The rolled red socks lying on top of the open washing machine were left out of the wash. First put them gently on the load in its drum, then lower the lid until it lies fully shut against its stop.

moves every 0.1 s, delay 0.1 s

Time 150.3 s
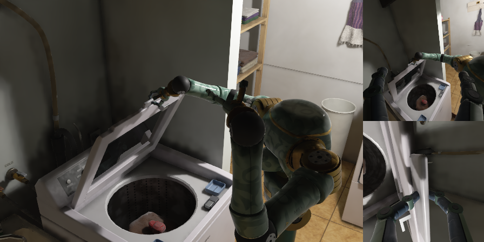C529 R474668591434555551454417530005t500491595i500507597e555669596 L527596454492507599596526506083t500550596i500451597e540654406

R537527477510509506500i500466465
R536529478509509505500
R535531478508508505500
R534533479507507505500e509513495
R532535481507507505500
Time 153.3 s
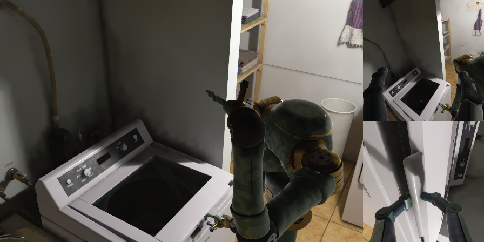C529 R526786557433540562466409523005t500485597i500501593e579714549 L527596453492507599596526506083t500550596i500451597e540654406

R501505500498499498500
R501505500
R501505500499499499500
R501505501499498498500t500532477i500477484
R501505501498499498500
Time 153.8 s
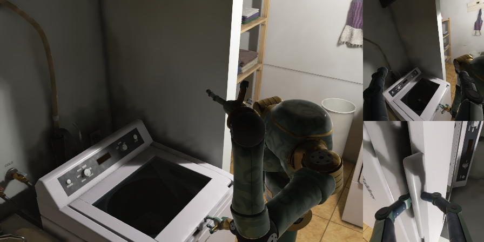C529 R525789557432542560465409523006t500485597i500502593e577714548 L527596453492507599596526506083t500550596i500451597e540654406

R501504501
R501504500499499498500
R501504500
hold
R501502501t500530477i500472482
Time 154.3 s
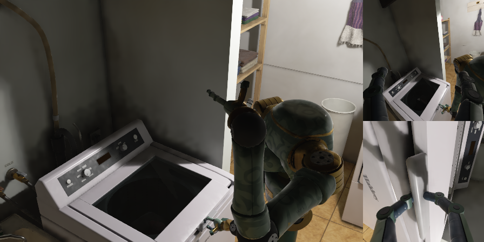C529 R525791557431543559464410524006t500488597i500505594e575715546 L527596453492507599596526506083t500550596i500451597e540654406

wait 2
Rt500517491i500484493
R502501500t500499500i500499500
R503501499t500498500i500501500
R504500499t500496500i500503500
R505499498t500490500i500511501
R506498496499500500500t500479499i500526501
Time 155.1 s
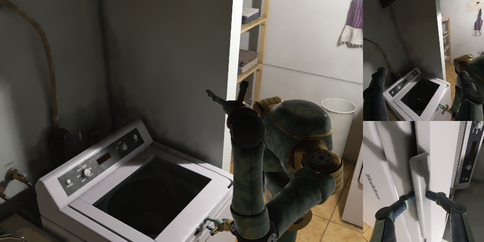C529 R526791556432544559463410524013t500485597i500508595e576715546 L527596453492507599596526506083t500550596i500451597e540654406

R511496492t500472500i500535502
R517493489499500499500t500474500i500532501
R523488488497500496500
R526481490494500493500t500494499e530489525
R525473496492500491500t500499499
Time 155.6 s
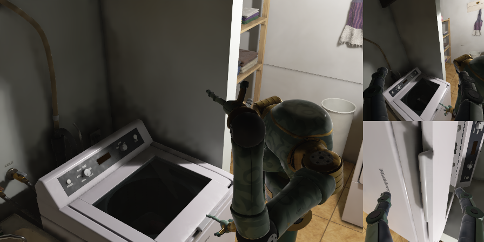C529 R535787551434549557460413528083t500451597i500548597e588712553 L527596453492507599596526506083t500550596i500451597e540654406

R521467500490500489500
R515466502490500489500
R510470503492500490500
R506482502495500494500
hold
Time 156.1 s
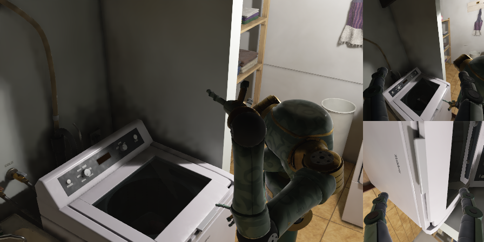C529 R544772551446569547444428541083t500450596i500549597e599701568 L527596454492507599596526506083t500550596i500451597e540654406

hold
hold
hold
hold
R500500501
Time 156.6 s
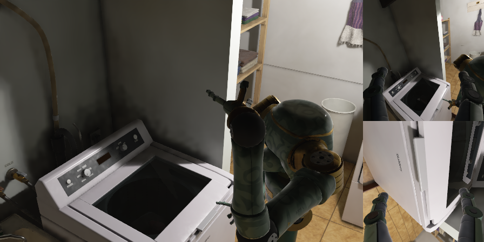C529 R544771551446570547444429541083t500450596i500549597e599701568 L527596453492507599596526506083t500550596i500451597e540654406

R499501501
hold
hold
hold
hold
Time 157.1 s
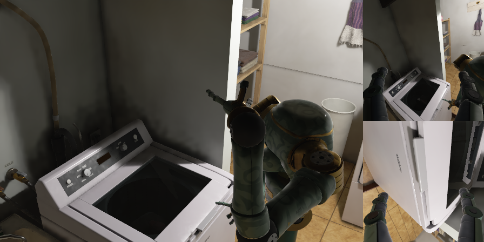C529 R544772551446570547444428541083t500450596i500549597e598701568 L527596453492507599596526506083t500550596i500451597e540654406

hold
hold
hold
hold
hold
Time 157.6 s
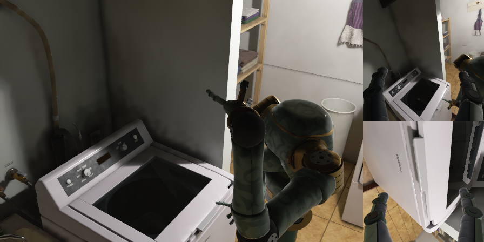C529 R544772551446570547444428541083t500450596i500549597e598701568 L527596453492507599596526506083t500550596i500451597e540654406

done
